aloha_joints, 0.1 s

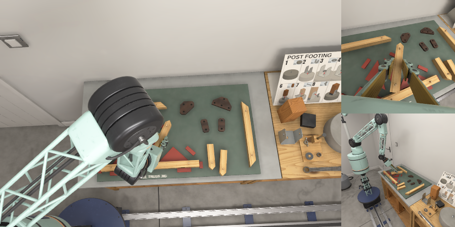R joints 60 60 135 -24 -50 -12, 453 -530 129, 51 -28 -81, -46 -89 1, 30. Torso joints 340. Base. Camera 131 -610 1408, 33 2 -94, -6 -100 -4
[1.049, 1.055, 2.362, -0.411, -0.868, -0.211, 0.17, 0.340, 0.000, 0.000, 0.000]

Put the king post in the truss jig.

[1.091, 1.059, 2.348, -0.603, -0.830, -0.246, 0.10, 0.340, 0.000, 0.000, 0.000]
